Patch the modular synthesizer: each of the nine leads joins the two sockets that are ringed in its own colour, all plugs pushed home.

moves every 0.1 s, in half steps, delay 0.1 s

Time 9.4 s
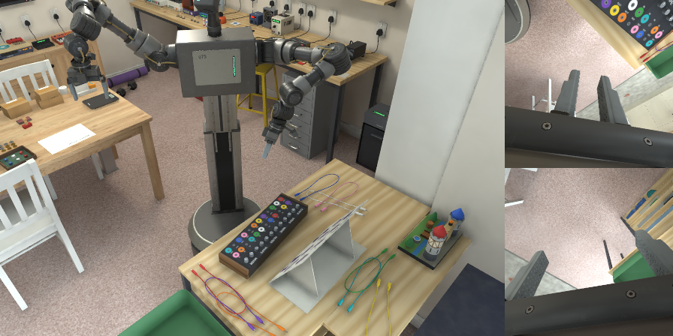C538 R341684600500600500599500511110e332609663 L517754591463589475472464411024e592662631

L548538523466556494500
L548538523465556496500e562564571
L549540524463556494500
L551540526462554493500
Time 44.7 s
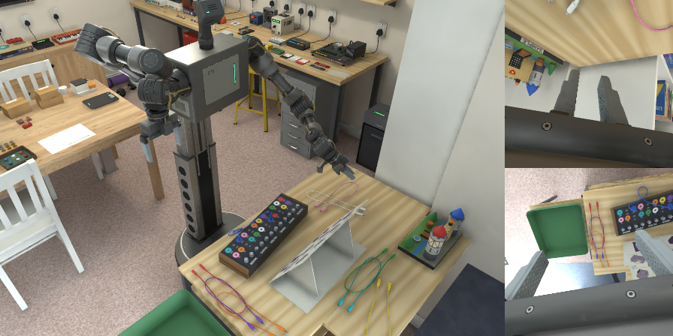C538 R437684506500600500563500578110e388609543 L620788605571570495505503600025e563742685

B500500531
R499500499 L499500499 B500500522
B500500514
R494500500 L497498497
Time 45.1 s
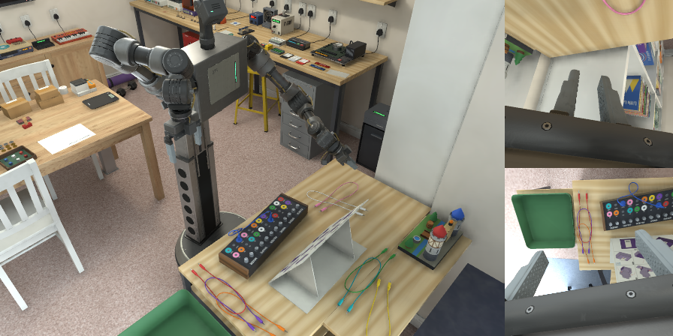C538 R451684506500600500556500583110e397609539 L624789620571570501496503600025e561742694

hold
hold
hold
hold
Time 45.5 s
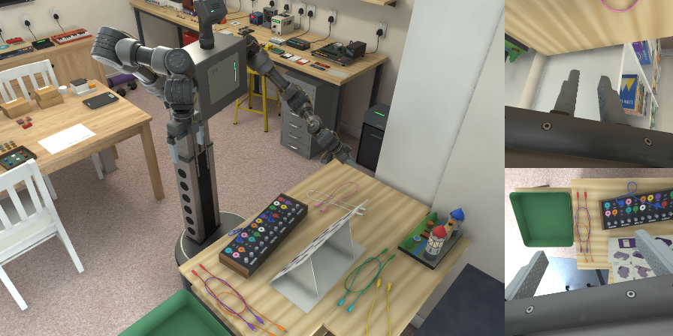C538 R451684506500600500555500583110e397609539 L624788621571570501495503600025e561742694

R501498501
L500500500
hold
hold
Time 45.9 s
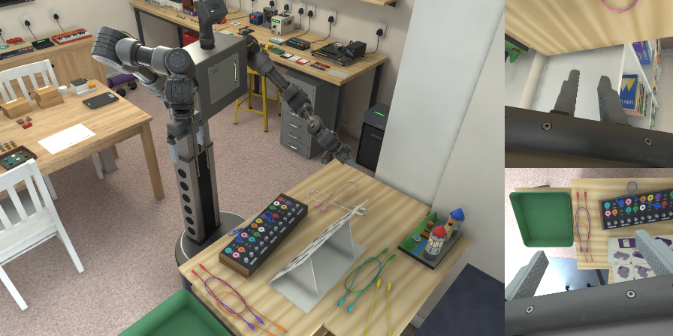C538 R451684506500600500555500583110e397609539 L624788621571570501495503600025e561742693

L507500510501502501500
L515502524501504504500
L525504540503508514500
L531512551504516521500
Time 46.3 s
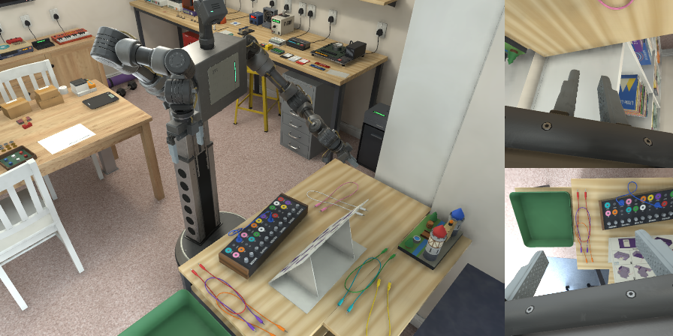C538 R451684506500600500555500583110e397609539 L627789625568573500498502600025e560744697

L529542550507524530500
L522576540507528533500
L511590526505528534500
L501586513503524528500
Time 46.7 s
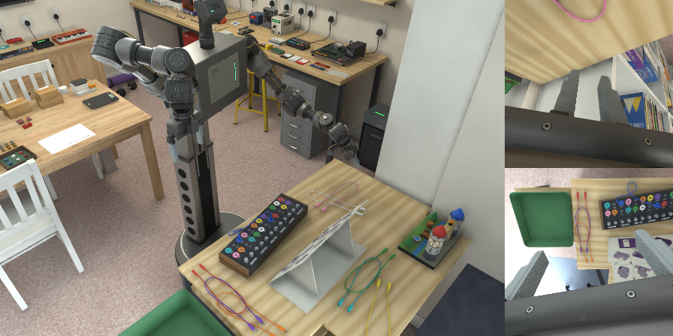C538 R451684506500600500555500583110e397609539 L632802634549587493517499599025e555749696

L499572504501514518500
L500560503
L499542501
L499528501
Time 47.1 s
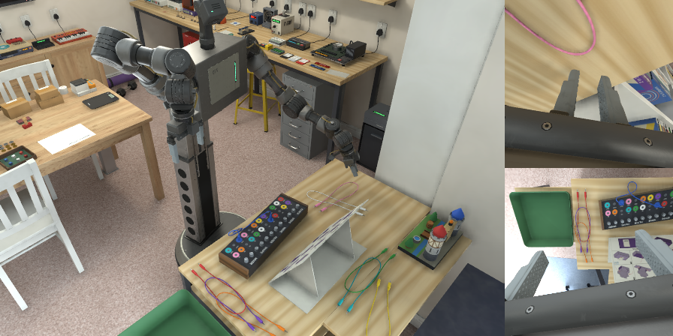C538 R451684506500600500555500583110e397609539 L632815634541591490523500597025e555747692

hold
L501504501
hold
hold
L500500500500502500500
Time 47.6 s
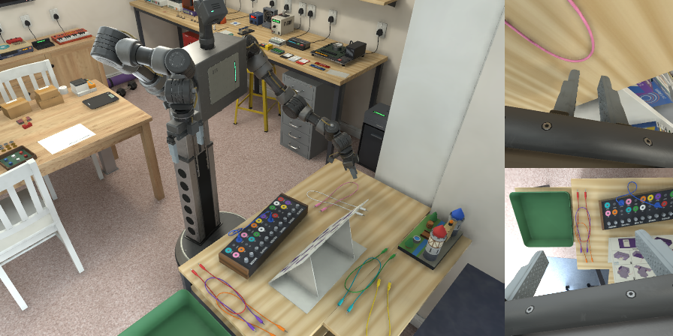C538 R451684506500600500555500583110e397609539 L632817634541591490523500597025e555747691

hold
L500498500500500500500
L500506500
L501522501
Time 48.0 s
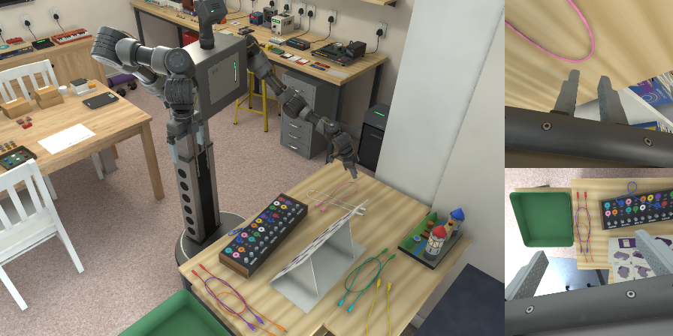C538 R451684506500600500555500583110e397609539 L632817634541591490524500597025e555747691

L501534501
L500538500
L499536499
L500530500
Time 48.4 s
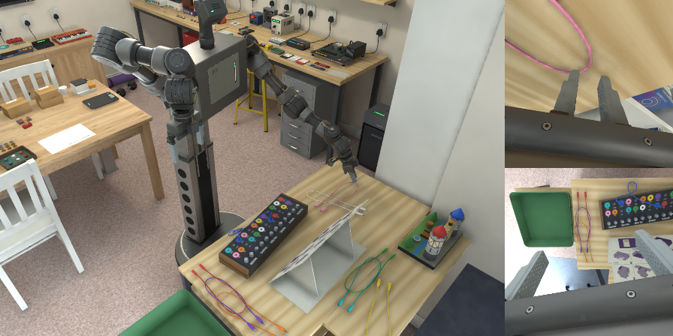C538 R451684506500600500555500583110e397609539 L632825634541591490524500597025e556746687

L500520500500500500475
hold
hold
hold
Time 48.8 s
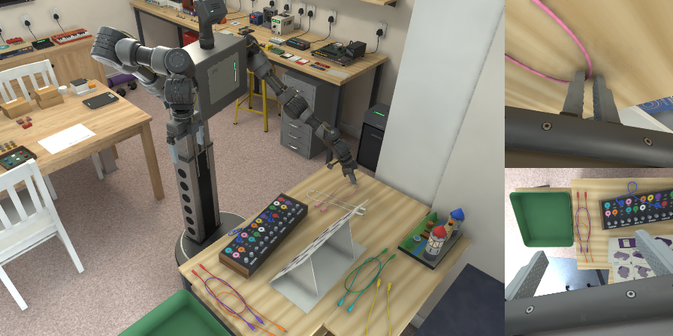C538 R451684506500600500555500583110e397609539 L632827634541591490524500597002e556745685

hold
hold
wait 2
L501486501
L501468501499500499500
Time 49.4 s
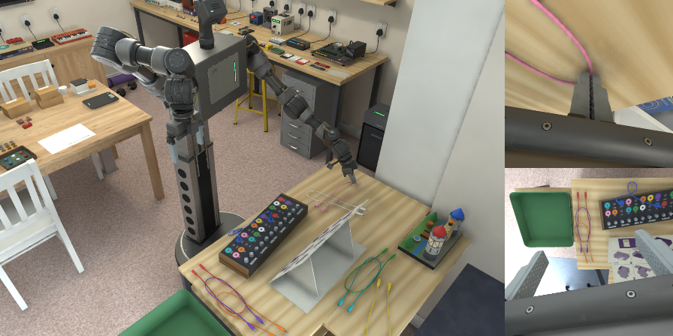C538 R451684506500600500555500583110e397609539 L632827634541591490524500597002e556745686

L501440501496498496500e498514544
L501418501493496493500e495516549
L501392499490494487500e488520554
L504376499485492482500
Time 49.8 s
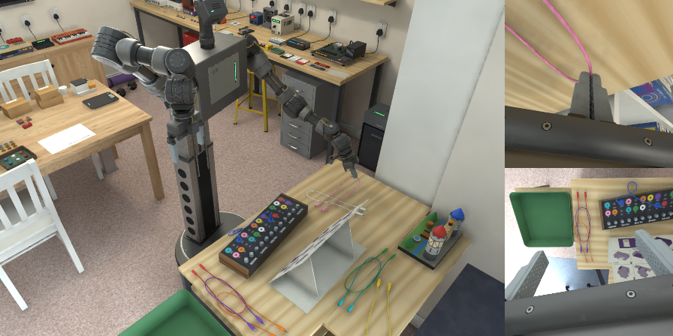C538 R451684506500600500555500583110e397609539 L632810634546588487522503598002e554749696

L506366497483490477500
L507362496482488476500
L506360497479488476500
L506358497479488476500
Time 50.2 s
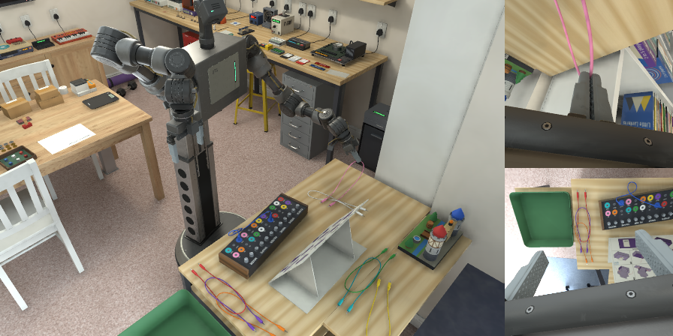C538 R451684506500600500555500583110e397609539 L633782633561577480515513598002e552751704

L507360499480488474500
L506356497480488474500
L504360499480490474500
L504358499479490476500
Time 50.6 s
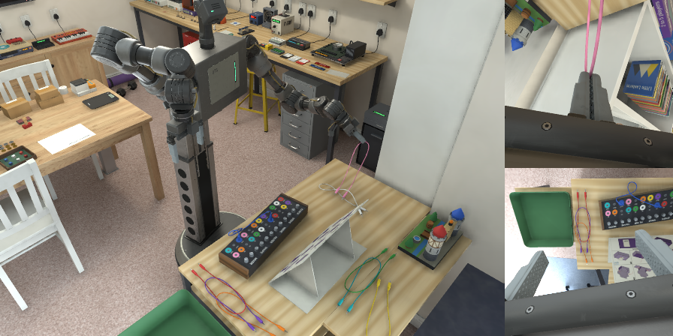C538 R451684506500600500555500583110e397609539 L634756633574563476511523597002e558747710

L504358499479490476500
L503358497480488474500
L501362499482488476500
L503370500483492480500
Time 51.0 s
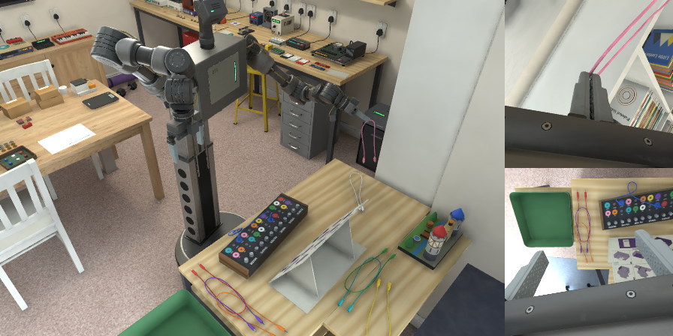C538 R451684506500600500555500583110e397609539 L634723633587543475508536593002e571732715

L501388499487494487500
L499408499493496490500
L499436499
L500460500e500502477
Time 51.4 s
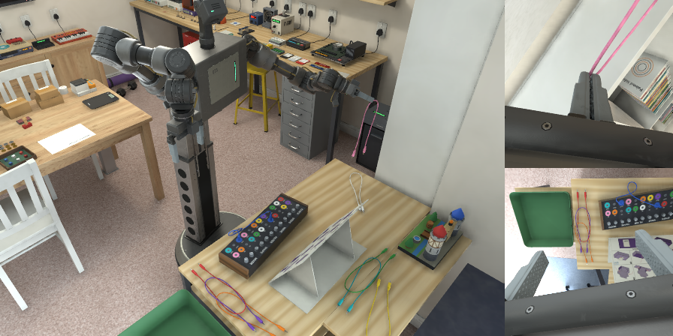C538 R451684506500600500555500583110e397609539 L634704633590535476509541591002e577724712

L500480500
hold
hold
hold
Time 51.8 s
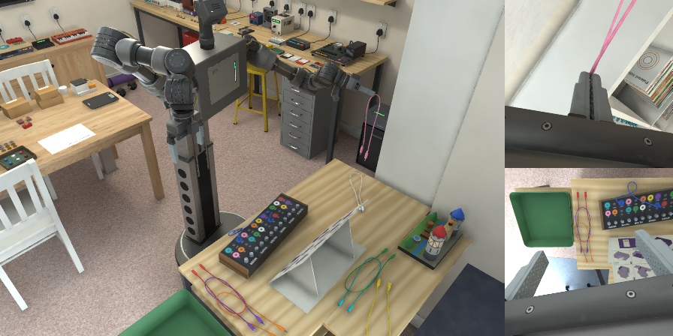C538 R451684506500600500555500583110e397609539 L634701633590535475509541591002e576725710

hold
L500500500
hold
hold
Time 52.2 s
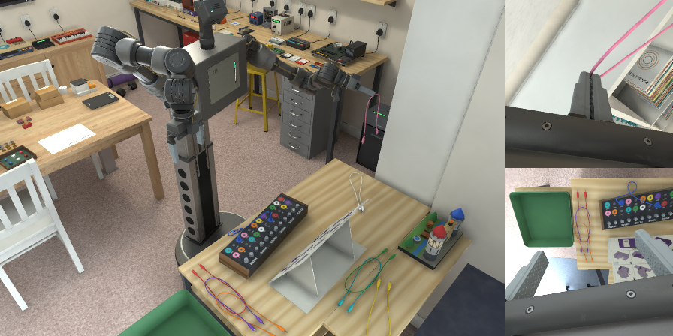C538 R451684506500600500555500583110e397609539 L634701633590535475509541591002e576725710

hold
hold
hold
hold
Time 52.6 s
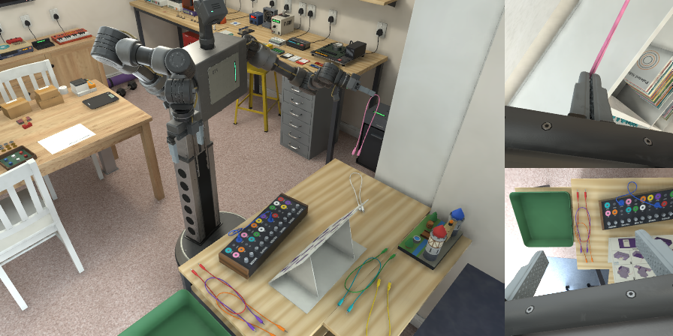C538 R451684506500600500555500583110e397609539 L634701633590535475509541591002e576725710

hold
hold
hold
hold
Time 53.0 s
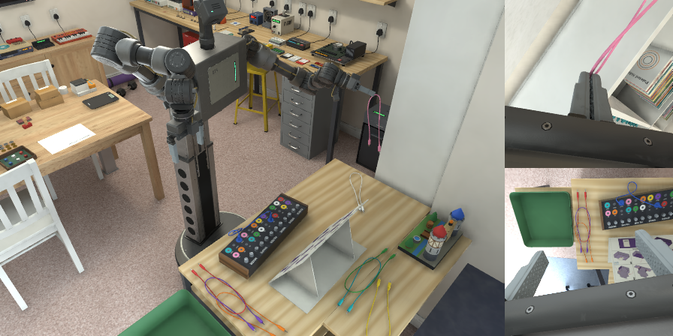C538 R451684506500600500555500583110e397609539 L634701633590535475509541591002e576725710

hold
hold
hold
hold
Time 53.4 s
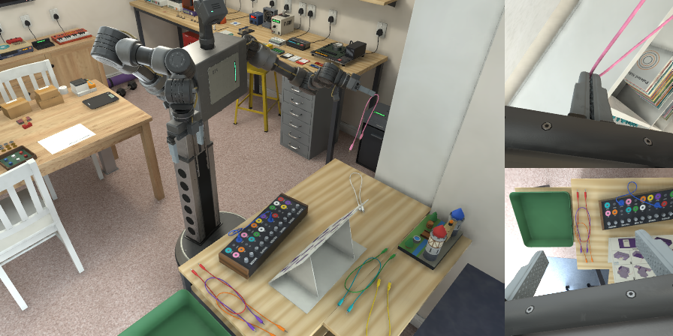C538 R451684506500600500555500583110e397609539 L634701633590535475509541591002e576725710

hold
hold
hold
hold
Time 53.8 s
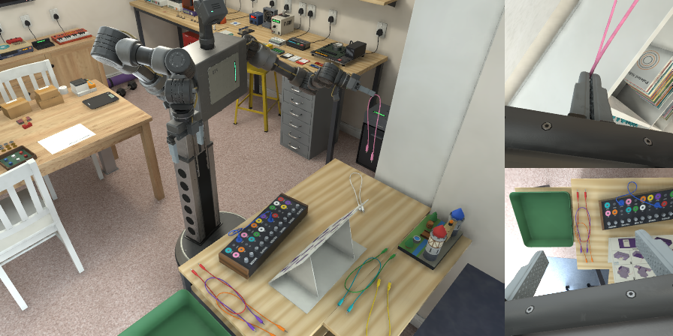C538 R451684506500600500555500583110e397609539 L634701633590535475509541591002e576725710

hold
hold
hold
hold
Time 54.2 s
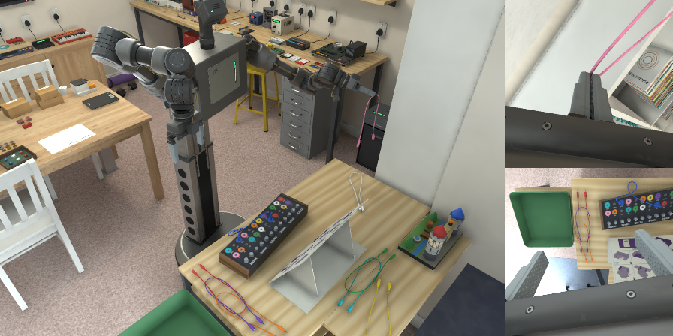C538 R451684506500600500555500583110e397609539 L634701633590535475509541591002e576725710

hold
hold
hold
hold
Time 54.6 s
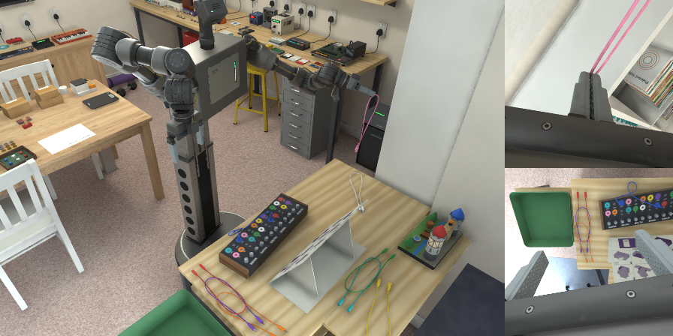C538 R451684506500600500555500583110e397609539 L634701633590535475509541591002e576725710

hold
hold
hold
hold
